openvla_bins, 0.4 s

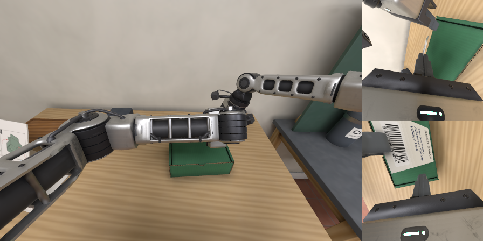R 164 39 562, -26 76 60, -5 -63 78, 0. L 94 26 496, -4 6 100, 3 100 -5, 0. Base. Camera 524, 0 -78 -62

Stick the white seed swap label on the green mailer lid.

128 128 128 128 128 128 1 128 164 138 128 127 127 1 128 128 128
